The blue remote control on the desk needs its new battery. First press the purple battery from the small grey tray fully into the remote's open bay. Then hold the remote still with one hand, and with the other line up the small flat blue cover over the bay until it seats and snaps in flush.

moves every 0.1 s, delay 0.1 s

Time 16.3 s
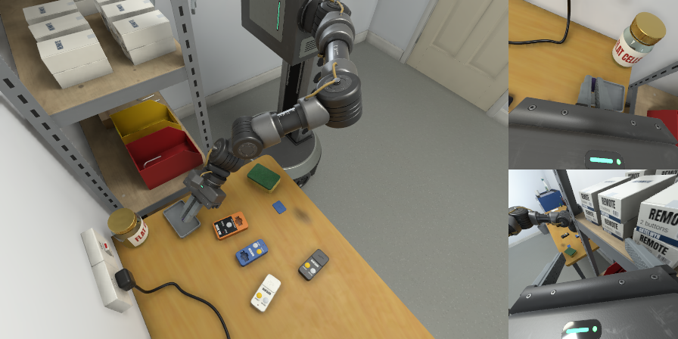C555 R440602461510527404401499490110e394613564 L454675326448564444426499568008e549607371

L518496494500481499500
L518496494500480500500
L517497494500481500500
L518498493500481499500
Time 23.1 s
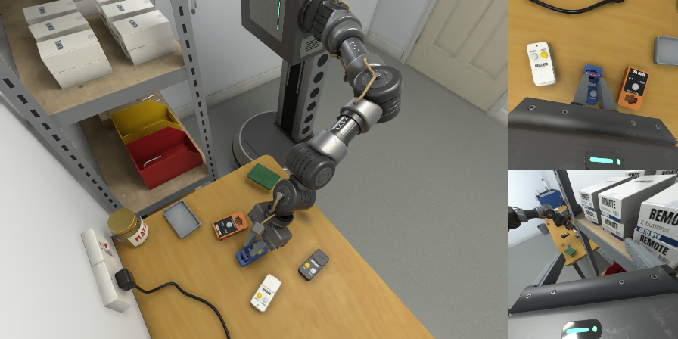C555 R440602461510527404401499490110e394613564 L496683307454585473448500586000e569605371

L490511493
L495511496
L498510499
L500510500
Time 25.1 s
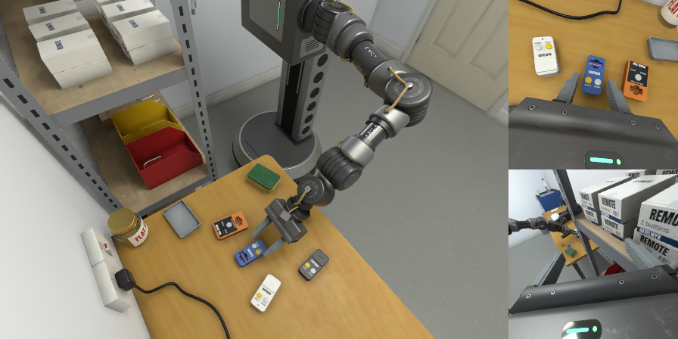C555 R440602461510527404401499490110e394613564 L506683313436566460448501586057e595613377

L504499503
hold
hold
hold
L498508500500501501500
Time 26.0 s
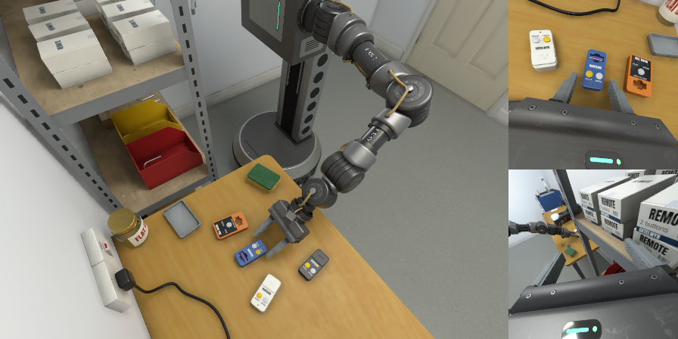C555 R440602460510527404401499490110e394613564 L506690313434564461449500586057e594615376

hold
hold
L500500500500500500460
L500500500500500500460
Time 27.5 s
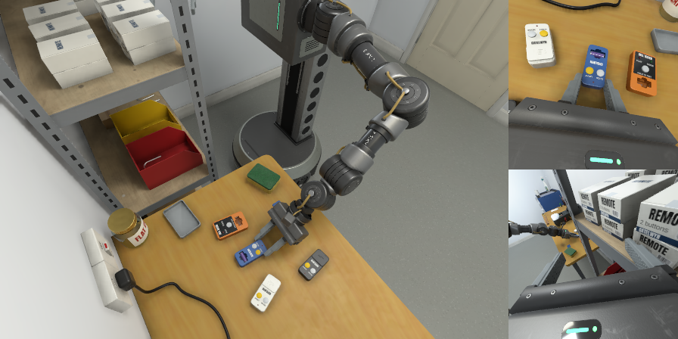C555 R440602461510527404401499490110e394614564 L506691313434564461449500586041e594615377

R523507514495491501500 L498472509500503500500
R530511517493488500479 L496466518500507500500
R533522515492487497500 L495464530500512500500
R532532509493486493494 L494465539500516500500
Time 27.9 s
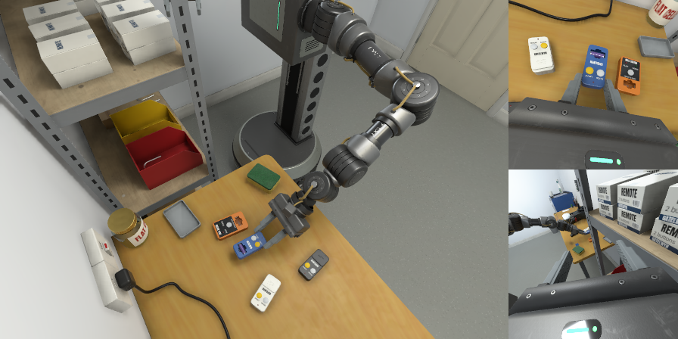C555 R453608467526518405404498474072e395628568 L505677320431564467457500591041e601612379

R524541497496488488500 L495473543500518500500
R513547487499491484500 L496483543500519500500
R504550479502494483500 L497491543500519500500
R500549476504495484500 L497494543500519500500
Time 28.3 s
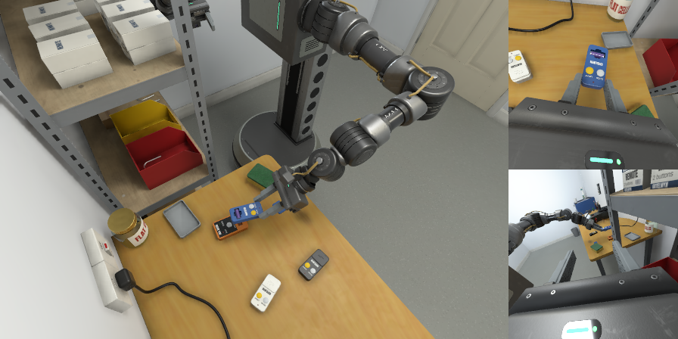C555 R459625464540509409409514461068e406659570 L503669336425564484480501598041e608612383

R504549475504495487500 L498495543500520501500
R509547475502496490500 L498496543501520500500
R517545474499496497500 L499495543501519500500
R525540473495495503500 L499495543500519500500
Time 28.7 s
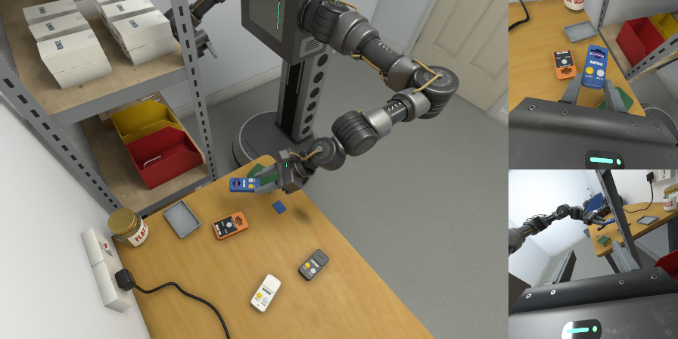C555 R463648452549504413416530455068e419675566 L502666357424564508511500599041e610612384

R532534475492495509500 L499495544500520500500
R536529477490496513500 L499495544500520500500
R537525476490496514500 L500495543501519500500
R536523474491497512500 L500495543501519500500
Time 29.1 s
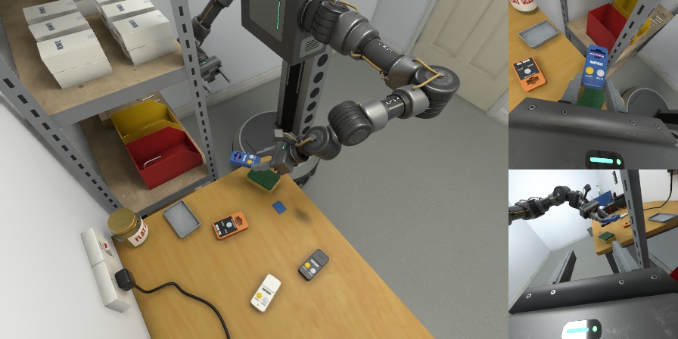C555 R478661441554501416416510446068e430684556 L502664376429564529539501592041e609612384

R530518473494498508500 L500495542500519500500
R523514473497499504500 L501495542500519500500
R516509479 L501495543500519500500
R510506486 L500496543501519500500
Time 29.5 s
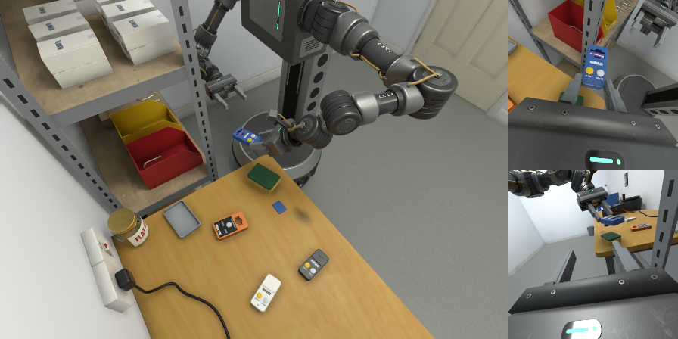C555 R489667430556500417417500444068e438687546 L503662394440564548563501578041e606611382

R505503493 L496497544501518500500e483492492
L492499544500516500500
L488501541500512500500
R499499501 L485505538501508500500
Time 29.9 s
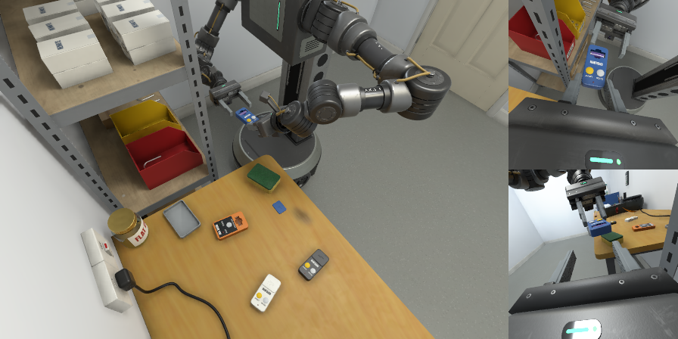C555 R490668428556500417417500444068e439687544 L500662410452565559578501562041e596608377

L483507533501505500500
L483507528500503500500
L486505521
L490503514500501501500
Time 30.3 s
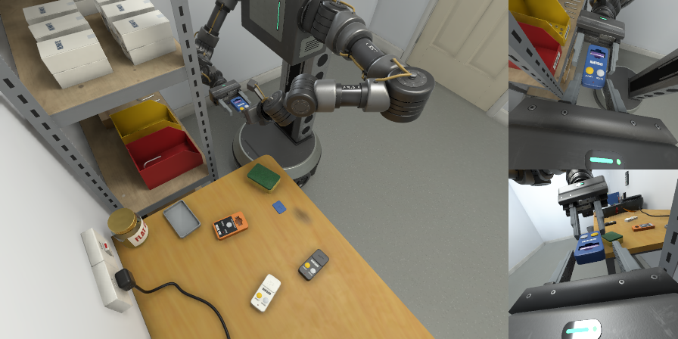C555 R490668428556500417417500444068e439687544 L493665424457565563582500557041e586607374

L495501507
hold
L500500500
hold
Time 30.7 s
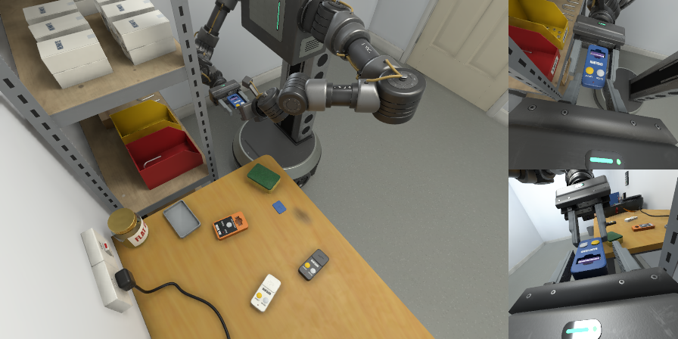C555 R490668428556500417417500444068e439687544 L491665426457564563583501556041e584607373

R500500500499500500482
R501500500
R502499500500501501500
R502499500500501501500
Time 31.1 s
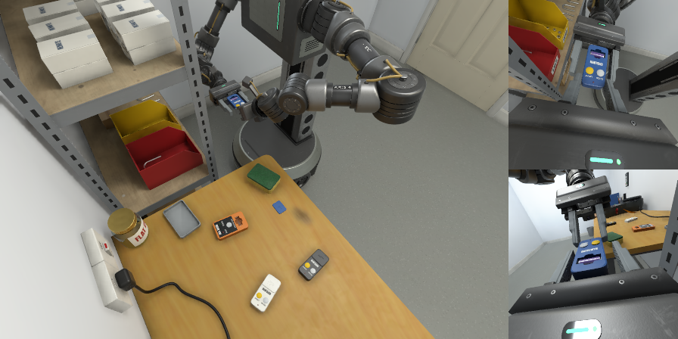C555 R490668428556500417417499444053e440687544 L491665426457564563583501556041e584607373

hold
R500500500
R499499500500500500460
R500499500500500500460
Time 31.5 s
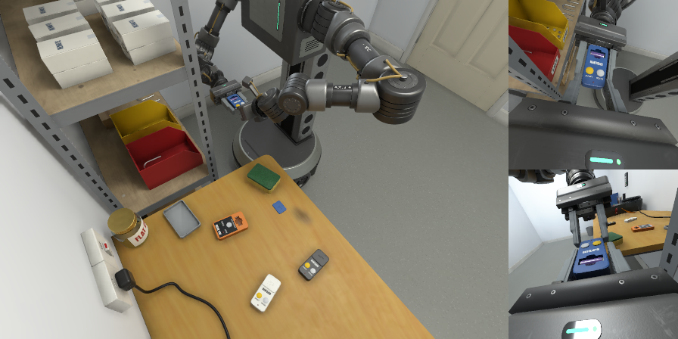C555 R490668428555500417417499445042e440687544 L491665426457564563583501556041e584607373

R500500500500500500490
R500500500500500500490
R500500500500500500490
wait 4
L500500501500500500514
hold
hold
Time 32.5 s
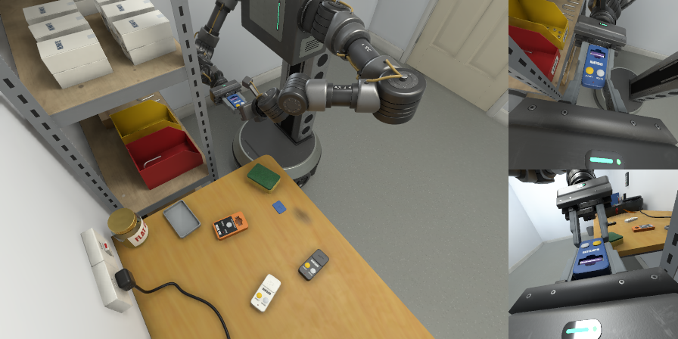C555 R490668428556500417417499444042e440687544 L491665426457564563583501556049e584607373

hold
hold
hold
L502499496
L506497489500499500500
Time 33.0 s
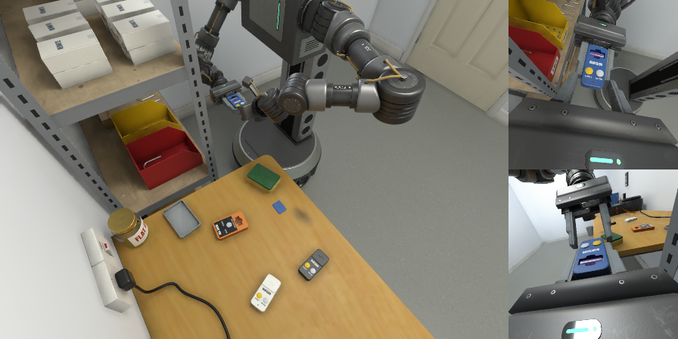C555 R490668428556500417417499444042e440687544 L492665426457564563583501556055e585607374

L512494481500497500500
L519492472500496499500
L523492464500493499500
L523494458500489500500
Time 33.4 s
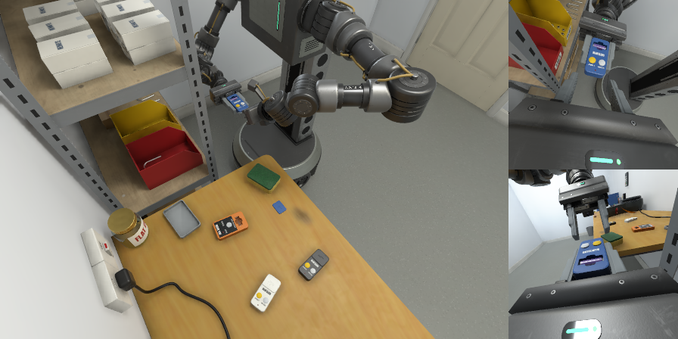C555 R490668428556500417417499444042e440687544 L498663416454564561580500560055e596608377

L521497460500485500500
L516500466500482500500
L510503472500481500500
L508505475500481499500
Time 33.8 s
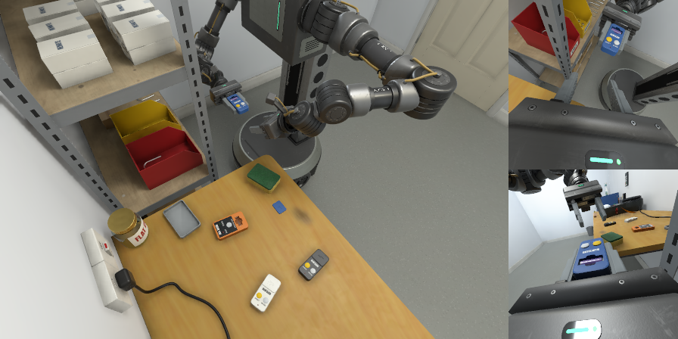C555 R491668428556500417417499444042e440687544 L506662400441564549564500577055e610612384

L508505475500481499500
L509504475500481500500e520512514
L509504475499481500500e520512516
L509504475499481500500
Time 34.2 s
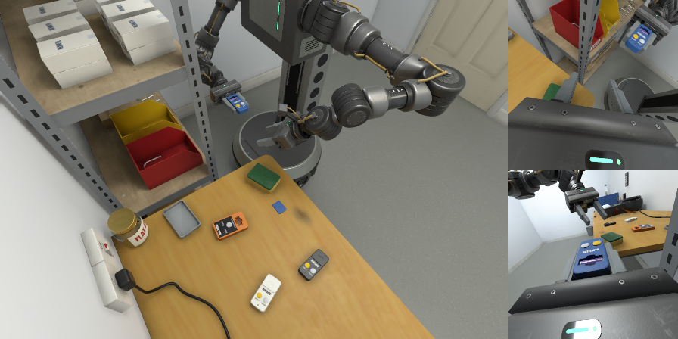C555 R490668428556500417417499444042e440687544 L509664390430564531540499592055e619617391

L509505475500481500500
L509505475500481500500
L510505475500481500500
L510504475500481500500
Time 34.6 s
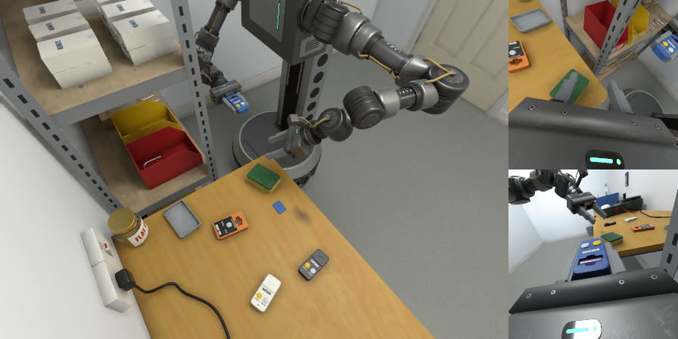C555 R490668428556500417417499444042e440687544 L513666379424564510513500599055e625619396

L510504475500481500500
L511504475500480499500e507507508
L511505475500481499500
L511505475499481500500
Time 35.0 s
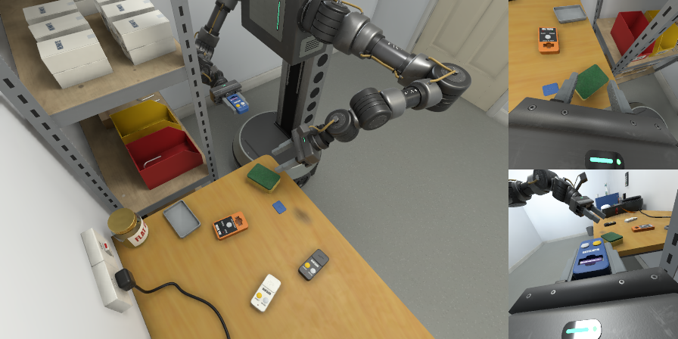C555 R490668428556500417417499444042e440687544 L518668366425564485480499598055e629621399

L512511474499481500500
L513518473500481500500
L513525474500482500500
L512529478500485500500e499505500
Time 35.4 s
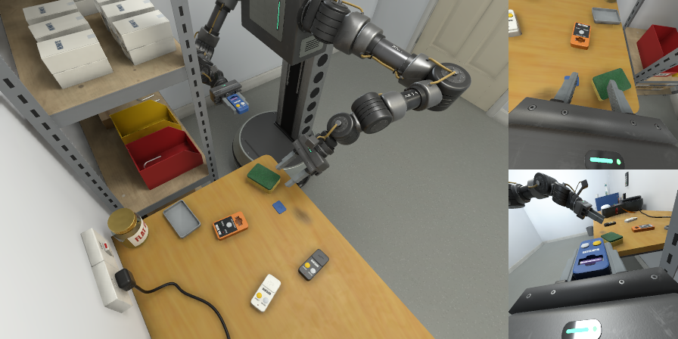C555 R490668428556500417417499444042e440687544 L524676355432564465454500589055e630622401

L510527482500489500500e498506499
L507519487499493500500
L504511493499496500500
L502505498500498500500
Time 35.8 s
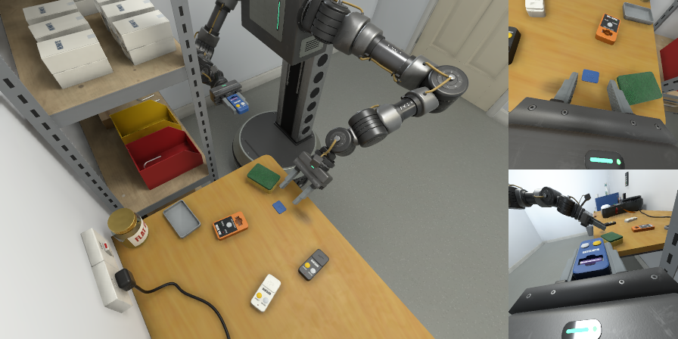C555 R490668428556500417417499444042e440687544 L527685349436564457444500583055e629623400

hold
hold
hold
L495503498e494494493
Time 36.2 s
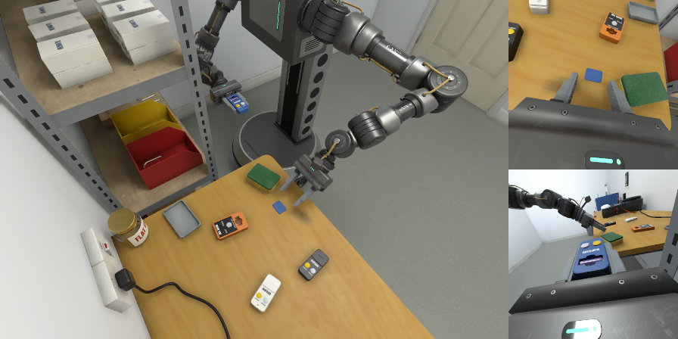C555 R490668428556500417417499444042e440687544 L527685349437564457443500583055e629623400

L489507494500501500495e486489485
L484512492e479486479
L483514491e478487479
L488514494e481493484
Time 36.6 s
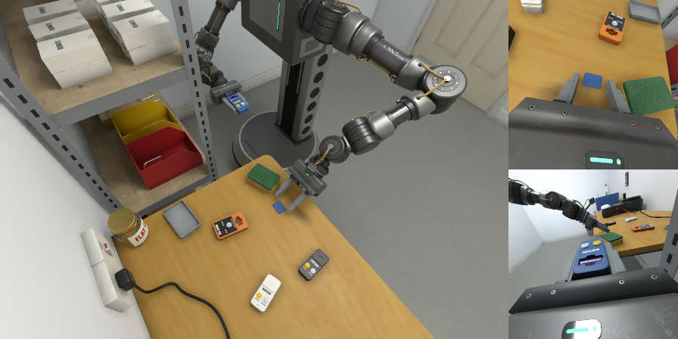C555 R490668428556500417417499444042e440687544 L521690345436564458444500583050e621618392

L494511497e488495490
R500500501
hold
L500502500
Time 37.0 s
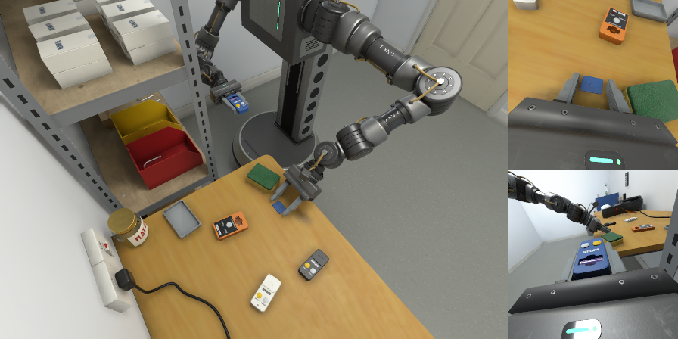C555 R490668428556500417417499444042e440687544 L520692345436564457444500583050e618617390

L500502500500500499460
L500502500500500499460
L500502500500501500460
L500502499500500500490
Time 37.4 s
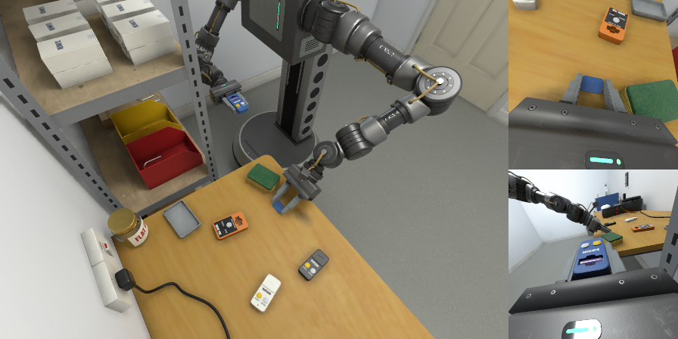C555 R490668428556500417417499444042e440687544 L520692345436564457445501583039e618617390

L501502499501500500490
L500502500501500500490
hold
L500502500
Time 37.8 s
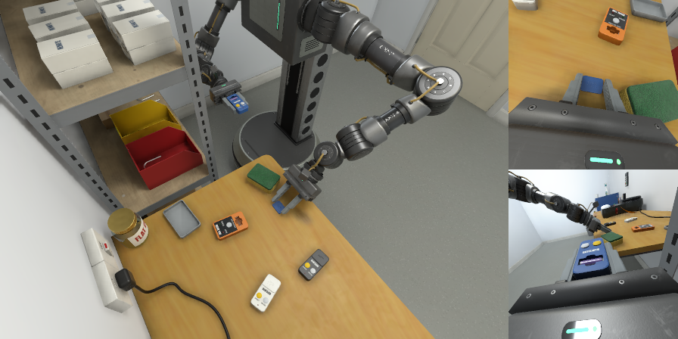C555 R490668428556500417417499444042e440687544 L520692345436564457444500583039e618617390

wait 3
L500493500
L500484501500501499500
L497472506500504500500e509496506
L494464514500507500500e511496508
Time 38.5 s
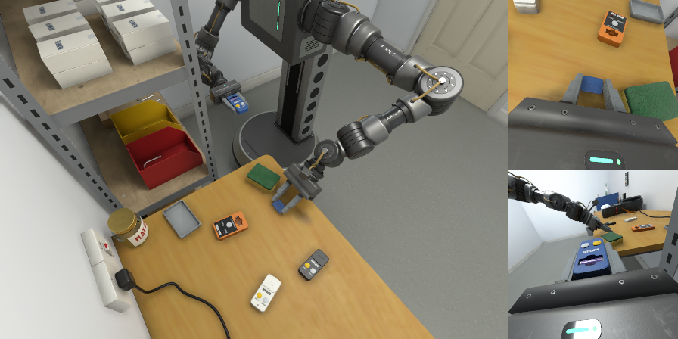C555 R490668428556500417417499444042e439687544 L520688345436564458445500584039e621616392

L490460523500512500500e510498508
L488460528500516500500e509500507
L488470531500519500500
L488480533500519500500
